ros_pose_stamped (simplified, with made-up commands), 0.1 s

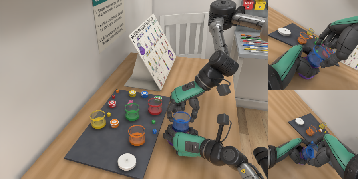R 442 -102 95, 0 0 -100, 100 -3 0, 33, tips 14 13 124, 15 78 125, 7 45 62, -10 43 56, -22 42 51. L 445 -115 39, 9 -93 -36, -99 -10 2, 40, tips 15 -16 124, 25 -69 125, 6 -73 125, -10 -44 55, -22 -42 51. Base. Camera 536 456 558, 9 -84 -53, -100 -7 -4
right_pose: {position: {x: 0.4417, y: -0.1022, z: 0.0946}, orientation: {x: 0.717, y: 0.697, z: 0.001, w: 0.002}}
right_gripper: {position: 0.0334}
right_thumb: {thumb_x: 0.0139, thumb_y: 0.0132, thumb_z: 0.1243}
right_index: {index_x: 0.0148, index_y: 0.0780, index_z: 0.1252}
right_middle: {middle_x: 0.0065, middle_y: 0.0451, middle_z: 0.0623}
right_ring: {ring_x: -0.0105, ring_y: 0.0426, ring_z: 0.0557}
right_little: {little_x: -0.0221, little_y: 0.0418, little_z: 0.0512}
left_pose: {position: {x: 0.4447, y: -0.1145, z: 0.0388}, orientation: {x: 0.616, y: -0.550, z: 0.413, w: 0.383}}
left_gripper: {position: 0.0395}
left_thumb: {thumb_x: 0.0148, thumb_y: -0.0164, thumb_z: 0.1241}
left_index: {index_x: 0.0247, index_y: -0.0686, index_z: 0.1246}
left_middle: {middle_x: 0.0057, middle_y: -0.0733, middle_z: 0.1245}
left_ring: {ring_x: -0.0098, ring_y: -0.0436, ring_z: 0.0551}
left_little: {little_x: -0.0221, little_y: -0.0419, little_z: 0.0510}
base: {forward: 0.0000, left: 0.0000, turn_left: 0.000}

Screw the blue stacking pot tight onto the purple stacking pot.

right_pose: {position: {x: 0.4414, y: -0.1015, z: 0.0942}, orientation: {x: 0.862, y: 0.507, z: 0.000, w: 0.006}}
right_gripper: {position: 0.0186}
right_thumb: {thumb_x: 0.0173, thumb_y: 0.0316, thumb_z: 0.1221}
right_index: {index_x: 0.0170, index_y: 0.0575, index_z: 0.1213}
right_middle: {middle_x: 0.0066, middle_y: 0.0443, middle_z: 0.0631}
right_ring: {ring_x: -0.0107, ring_y: 0.0428, ring_z: 0.0554}
right_little: {little_x: -0.0214, little_y: 0.0410, little_z: 0.0519}
left_pose: {position: {x: 0.4453, y: -0.1146, z: 0.0389}, orientation: {x: 0.616, y: -0.549, z: 0.413, w: 0.385}}
left_gripper: {position: 0.0246}
left_thumb: {thumb_x: 0.0180, thumb_y: -0.0515, thumb_z: 0.1141}
left_index: {index_x: 0.0221, index_y: -0.0514, index_z: 0.1191}
left_middle: {middle_x: 0.0051, middle_y: -0.0567, middle_z: 0.1187}
left_ring: {ring_x: -0.0099, ring_y: -0.0436, ring_z: 0.0550}
left_little: {little_x: -0.0218, little_y: -0.0419, little_z: 0.0510}
base: {forward: 0.0000, left: -0.0001, turn_left: 0.000}
